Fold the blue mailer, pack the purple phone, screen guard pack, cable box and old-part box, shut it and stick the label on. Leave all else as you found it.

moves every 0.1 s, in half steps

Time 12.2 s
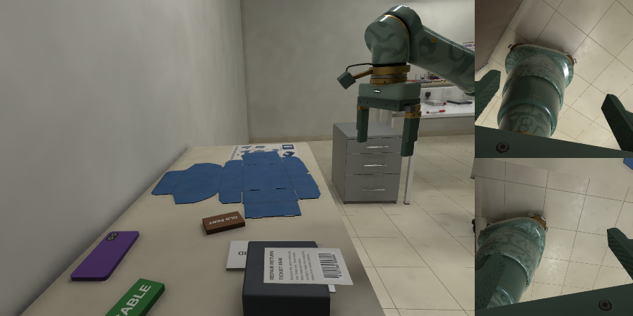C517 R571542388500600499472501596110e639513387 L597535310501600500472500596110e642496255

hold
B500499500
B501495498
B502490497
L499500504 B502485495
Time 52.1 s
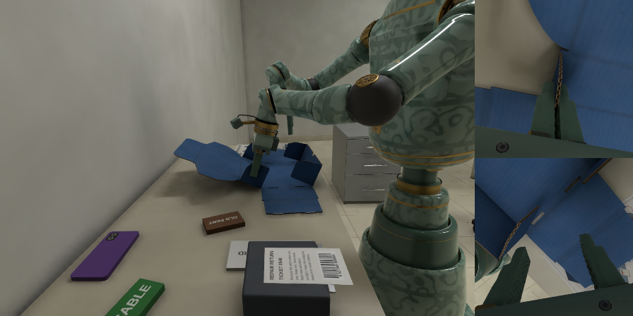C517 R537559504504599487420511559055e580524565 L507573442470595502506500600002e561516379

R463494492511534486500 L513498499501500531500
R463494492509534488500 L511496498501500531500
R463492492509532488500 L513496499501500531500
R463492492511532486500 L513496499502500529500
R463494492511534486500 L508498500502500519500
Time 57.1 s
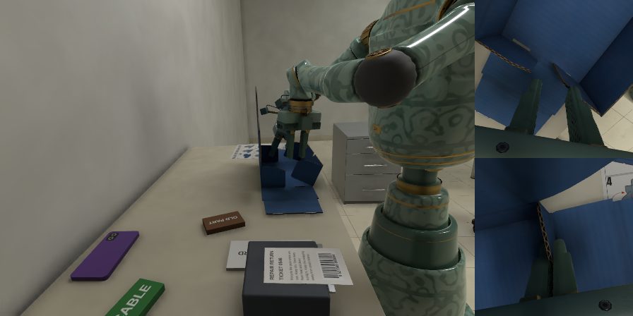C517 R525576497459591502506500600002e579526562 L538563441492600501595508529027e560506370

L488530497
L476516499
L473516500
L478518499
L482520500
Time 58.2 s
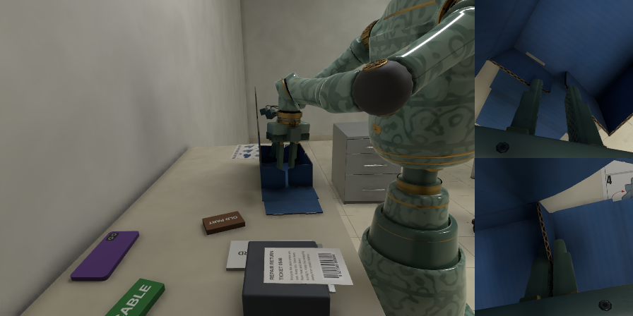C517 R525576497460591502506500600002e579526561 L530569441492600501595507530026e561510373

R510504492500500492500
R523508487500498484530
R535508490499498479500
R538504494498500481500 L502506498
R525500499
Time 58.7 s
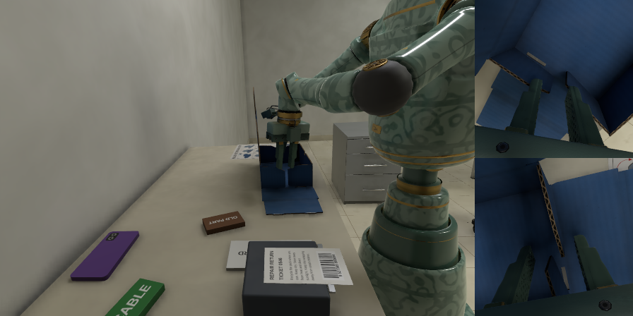C517 R533578495473596501505500600044e578526560 L530568441491600501595508529027e561510373

R507500504501500496478
R501500506
hold
R500498502
R500500502500500500478
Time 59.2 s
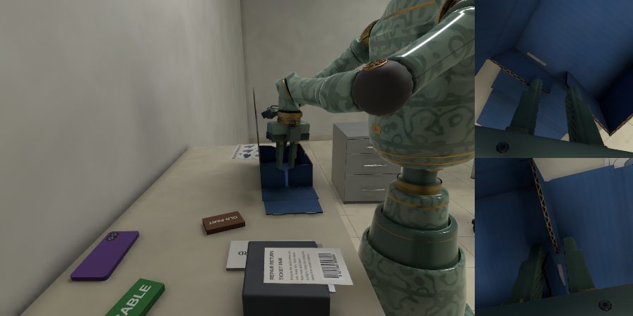C517 R533578496474597502505500600007e578526561 L530568441491600501595508529027e561510373

hold
R500500500
hold
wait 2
L504488493502484498500
L505470487504470499500
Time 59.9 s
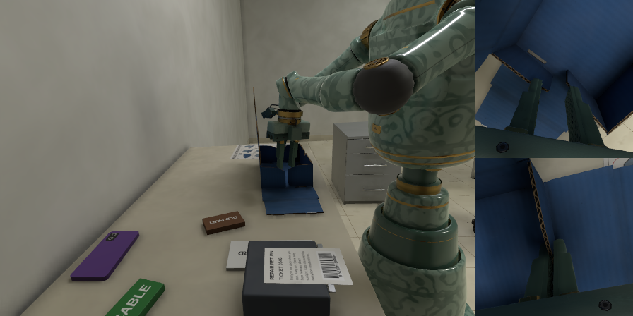C517 R533578497474597502505500600002e579526561 L530567440491600502593507537027e561509372

L501466478508466500500
L498476471513466499494
L498488465515466499500
L494496462516468500491
L494498462518470500500
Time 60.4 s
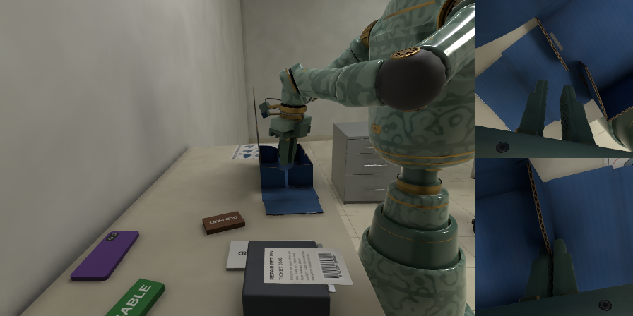C517 R533578496474597501505500600002e579526561 L529562432490599511577501564016e565506362

L493498459518470500495
L493498459518470500500
L493498457519468498497
L494500456519468498500
L492504453519470498494
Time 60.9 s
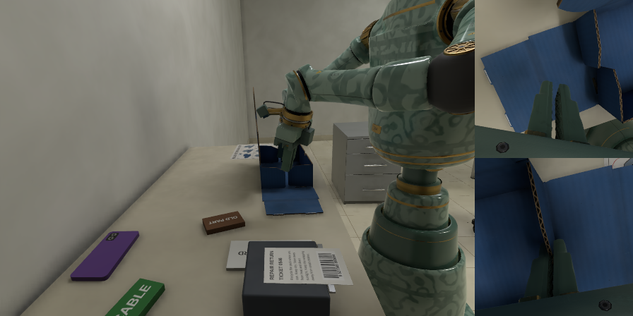C517 R533578496474597501505500600002e579526561 L527562420486596524555487582000e576506349

L491510449519472498500
L492514443519470496500
L493516439522470495500
L492518437522472495500
L490520434521472497500
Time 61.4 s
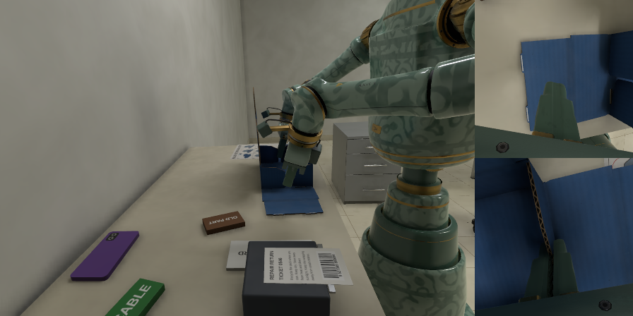C517 R533578496474597501505500600002e579526561 L525567404481591538530469590000e589505339

R502500500500500500500 L489528438519472496500
R502498502492500500500 L494554456515480495500
R501496504481500502500 L496572472511488498500
R501496506475500501500 L498552489
R501496506477500501500 L502518502500498500500
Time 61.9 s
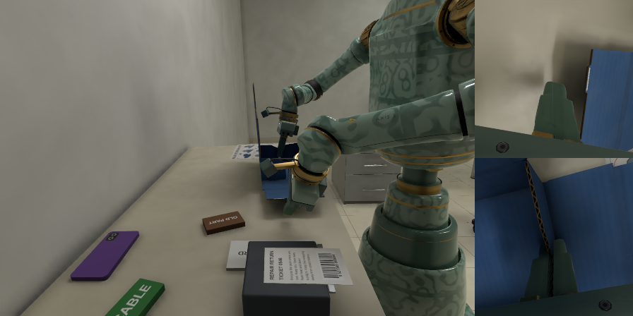C517 R533577497474596491505511599002e582526566 L523579395477587544517459590000e595508337

R501496504485500501500 L503496531
R500498500496500501500 L505484559
R500502498504500499500 L504462564
R501502496511500498500 L504440556
R501502494515500499500 L504432554
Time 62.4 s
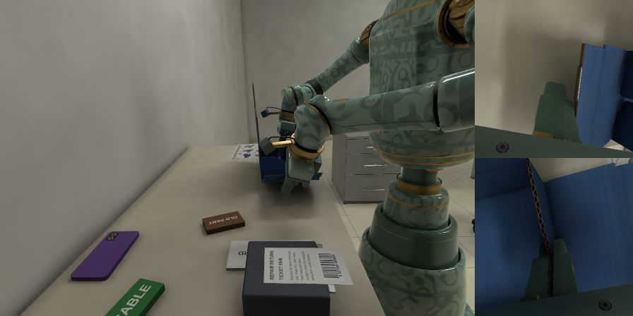C517 R533577497474596491505511599002e583526566 L524570409477587544517459590000e591508339

R501502494515500499500 L505436559
R501502496515500499500 L503446566500500500500
R501500496515500499500 L504458571
L506476573498500502500
R500500498 L506492573493498503510
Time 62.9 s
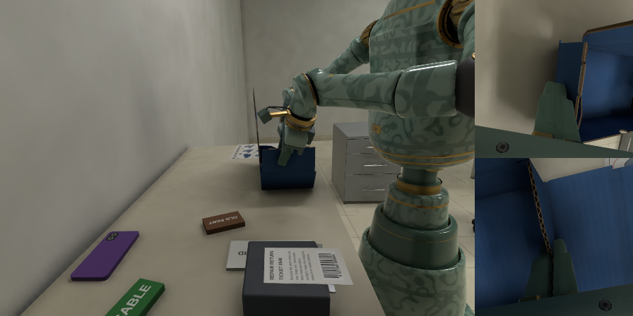C517 R533578496474597502505500600002e579526561 L525559427477588542517461591001e583508345

R500500500500500500500 L504506573487496505506
L503516566478494507513
R500500500 L502522546472490508500
L502528525469488509535
L504536517469488511500
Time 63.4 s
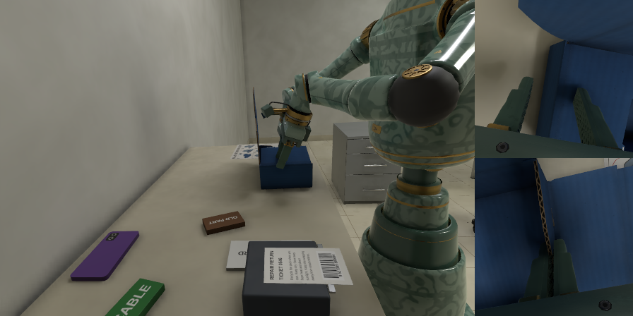C517 R533578497474597501505500600003e579526561 L526564439467593519511484598045e570513360

L505542515471490512504
L504552511477492511500
L503560505485494511487
L504570493490496508500
L499556487496498509500
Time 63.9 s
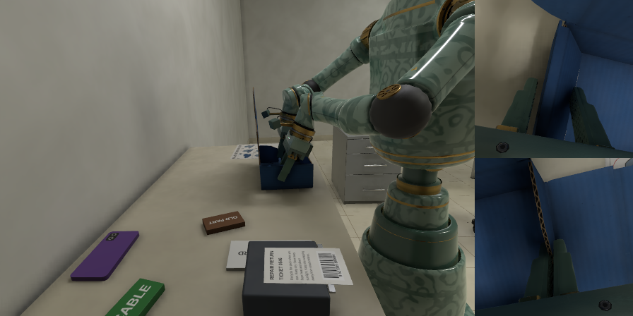C517 R533578496474596501505500600003e579526561 L526576442458591503506499600036e568520370

L500534490
hold
hold
L501504496498502500472
hold
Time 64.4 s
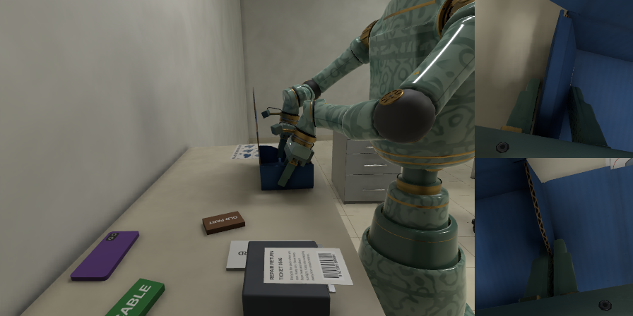C517 R533578496474596502506500600003e579526561 L526580441456589504506499600026e569522370

L501502494498500500500
hold
L502508500496500499497
L502518500
L502528500498500498497
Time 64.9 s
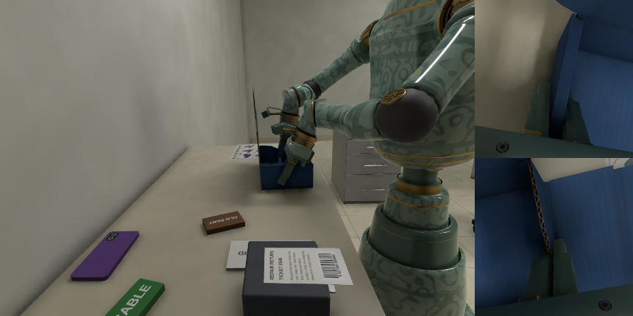C517 R533578496474596502505500600003e579526561 L526580440455589503506500600009e570522369

L502540500
L502546500
L502542500
hold
L500534500
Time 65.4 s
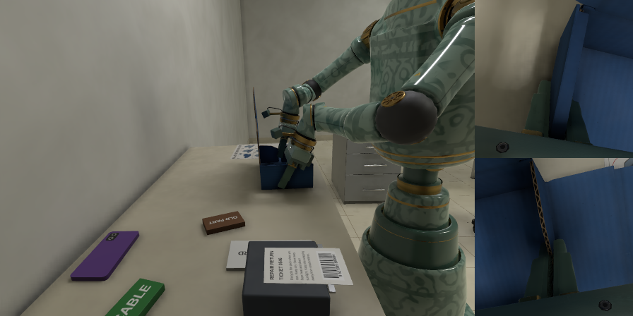C517 R533578497474596502505500600003e579526561 L526582440456590503507500600010e570523370

hold
L500534500
hold
hold
R502482498 L500518500
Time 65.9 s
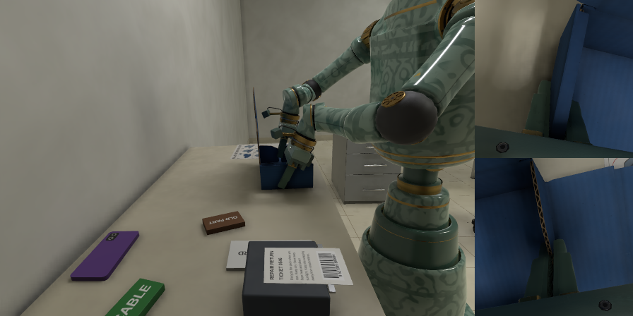C517 R533578497474596502505500600003e579526561 L526583440456590503507500600009e570523370

R508460500500500500527 L500506500500498500495
R515428505494498501500 L498502498
R520414521487496501506
R512438548477494501500e543474571 L500502498500500502500
R498470571469492501488
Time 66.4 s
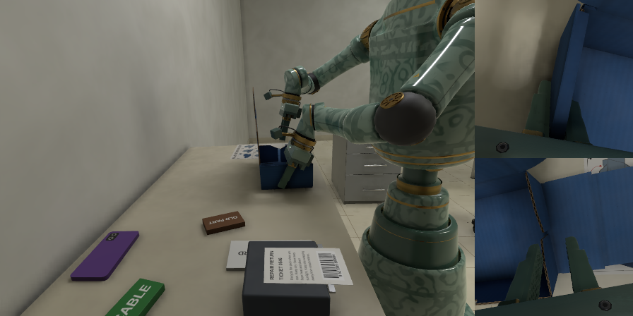C517 R536562503473596490502511599015e581519571 L526583441457590503506500600009e570523370

R493490587465490502500
R491494592464490504492
R490504596472492504500
R490516600481494504495
R490526600485496501500
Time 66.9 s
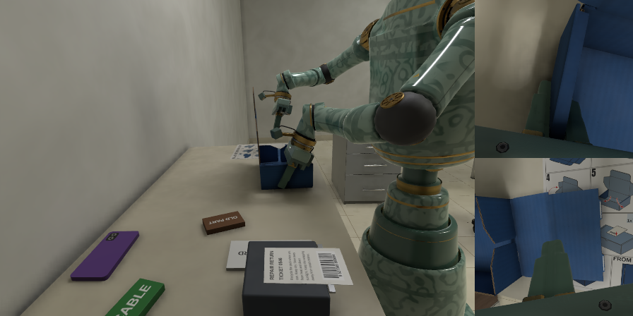C517 R534563526472590465495535594000e605511591 L526583441457590503506500600009e570523370

R492536597490496500500 L500502498502500502500
R494560570494498501500 L500502498510500502500
R497578540496498501500 L499500496518500500500
R500558516 L499498496523500499500
R500520498 L499498496522500501500
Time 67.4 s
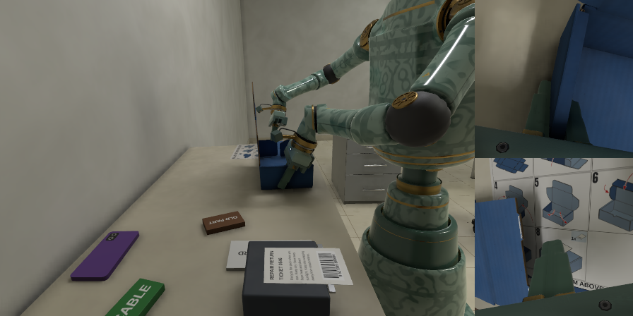C517 R532577542473587459493541591000e611511593 L526582440457590512505489599009e573523365

R499496467 L502498498514500501500
R499484440 L502498498
R498462436 L500500500496500501500
R496442444 L500502500487500501500
R497434442 L501502506487502501500e485498521
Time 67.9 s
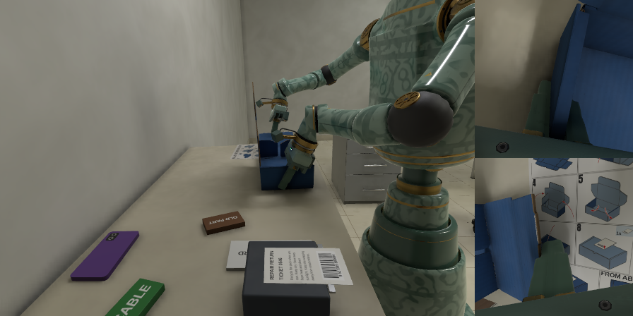C517 R531568529473587460493540591000e607512592 L526583439457590510505491599009e573523365

R498440438 L500502508489502502500
R497448432500500500500 L501502506489502504500
R496458427 L501502504489500504500
R497474423502502500500 L501502504493500503500
R497492423506502501510
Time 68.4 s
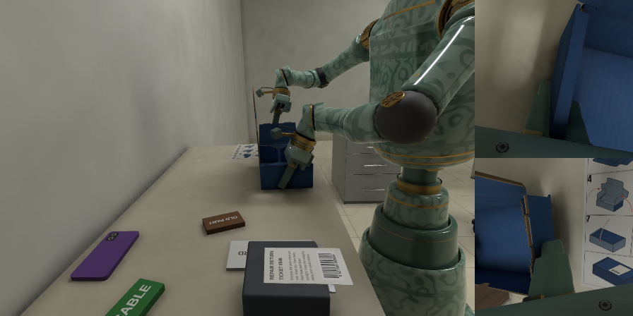C517 R531557511472588461494539592001e597514586 L526583440457590503506500600009e570523370

R496508427514504501506
R494516437522506503513 L500502502500500502500
R498522456529508507500
R500528473533510508532
R502538484533512508500
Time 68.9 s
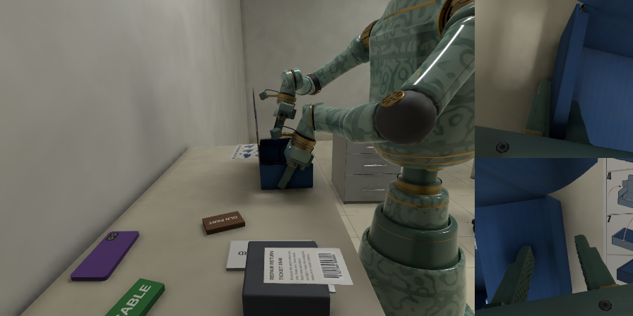C517 R530563498466593485500515599046e583520572 L526583440457590503506500600009e570523370

R502540484531512507504
R503550488525510508500
R503558495516506510487
R505560503508502508500
R504554511503500507500 L500502500
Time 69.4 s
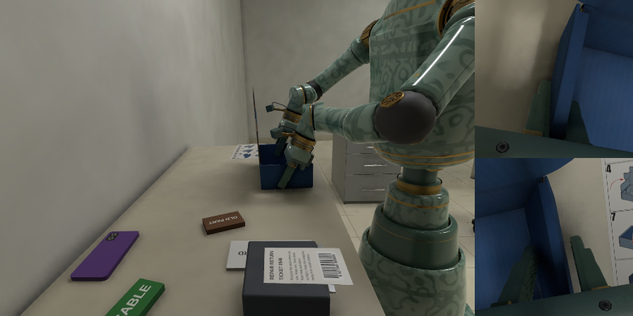C517 R530575496458591502506500600036e580527562 L526583440457590503506500600009e570523370

R502534511501500504500
hold
hold
R501506506502500500472
hold
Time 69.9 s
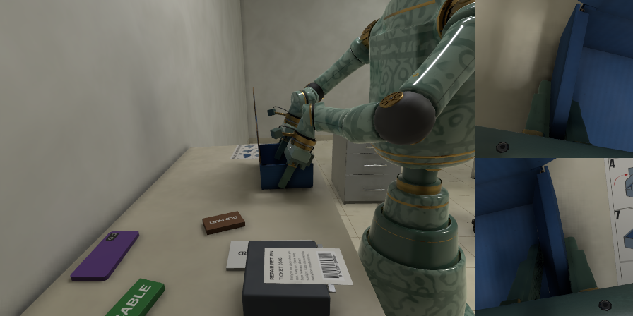C517 R530578496456590502505501600025e582529562 L527583441457590503506500600009e570523370

hold
hold
R502510502
R502520500500498498496
R502532500
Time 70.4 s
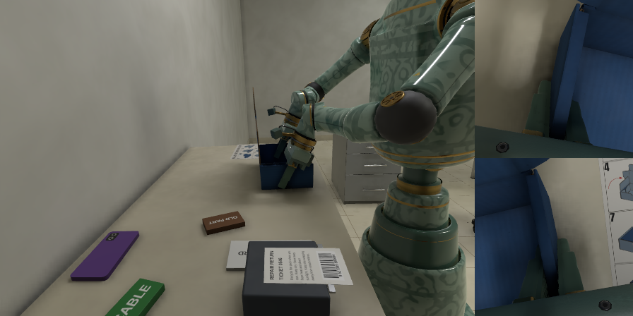C517 R530577497455589502506500600009e583528563 L527583440457590503506500600009e570523370

R502542500501500496500
R502546500
R502542500
R502534500
R502530500
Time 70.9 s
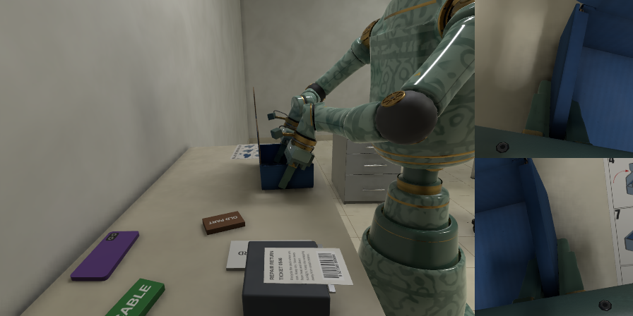C517 R530582497455589503506500600010e583530562 L527583440457590502506500600009e570523370

hold
hold
R502516500
R502504500
R502494500 L498492502
R498484502 L494484501
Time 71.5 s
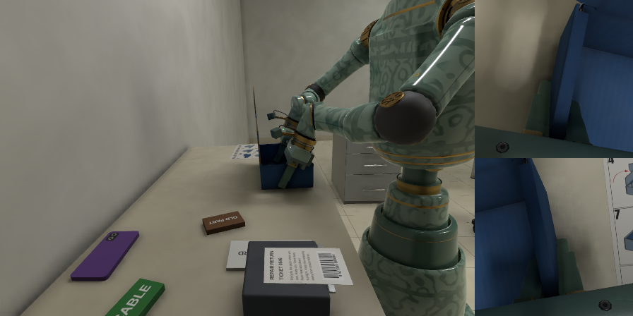C517 R530581497456590503506500600009e583530562 L526582440457590503506500600009e570523370

R476484499 L474484498
R452494495 L450492495
R440500495 L438496494
R440498495 L435496496
R442498495 L440496495
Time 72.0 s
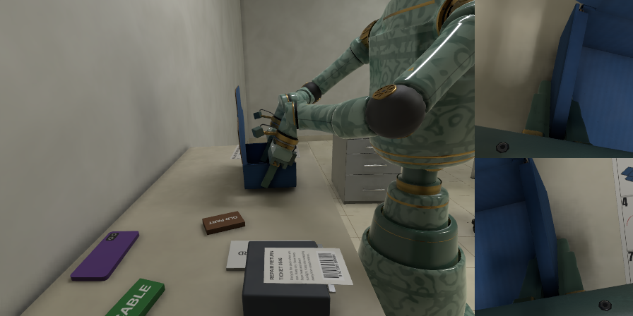C517 R518579496456590503506500600009e578528558 L514580439457590503507500600009e567520372

R446498494 L444496495e484486517
R466504496 L464502496
R488508499 L488506499
R502510500 L500508500
R504508501500500498519 L502508500500500502519
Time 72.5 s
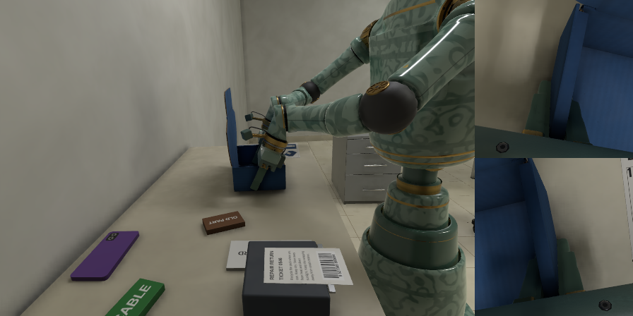C517 R510581495456590503506500600010e575527554 L506582438457590503506500600015e565519375

R502506498
R500502500
hold
R504492501 L504494499500500498500
R515458499499500487500 L516458500499498485500
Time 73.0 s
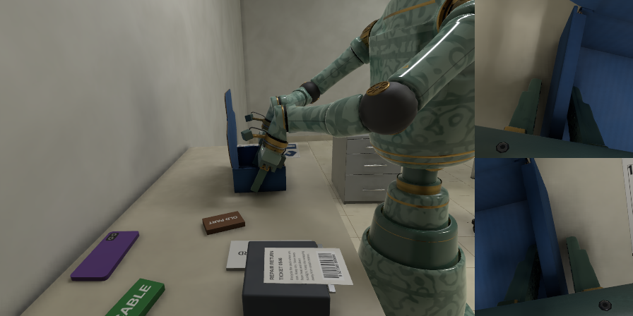C517 R511580495458591503506500600028e575527553 L507581438458591503506500600028e565519375

R525420499498498475500e471460510 L529418498498498473500
R530402505499496469500e464444512 L535398498499500469500
R531406515501494467500 L531404491498500471500
R528432539502484472500 L504440454499500479500
R522458566503472478500 L478478415498500491487
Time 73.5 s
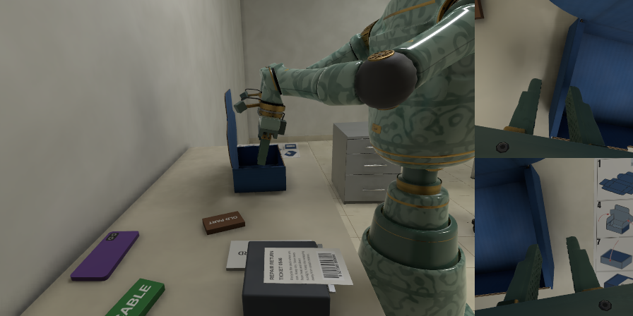C517 R518559501481598500496499600028e569515558 L511561432478598502506500600027e560506370

R516474582504468482500 L466498398498496500500
R517482588504466484500 L464502395499492504494
R517484590503466486500 L462502395498486508500
R517484588503466486500 L462500395499484512491
R515484587504466484500 L460500395499482512500
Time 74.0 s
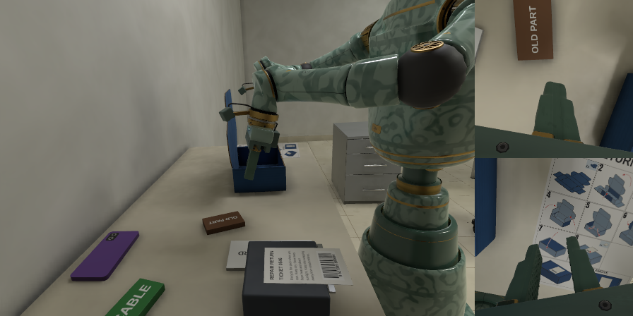C517 R522554524494600499465499594028e577508573 L501561403472596498495500600000e569505356

R514486583503468486500 L460500395497482512500
R508490553502480492500 L460498395497484512500
L462498395499484512500
R502498500502500498500 L463498393499482512500
L460498395499482514500
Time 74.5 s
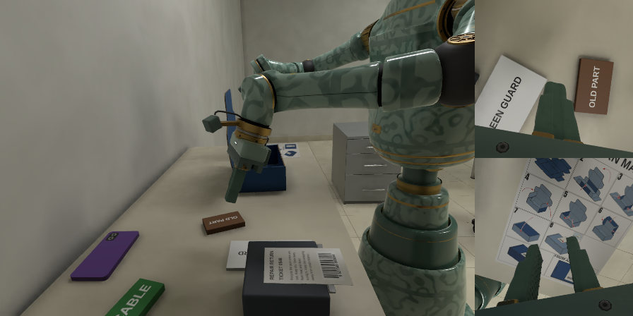C517 R523552533500600500454500589028e580506578 L490561375463593492479500598000e575503349

L462498397497486512500
L464498404498490508500
L479498440499494504500
L492498480
hold
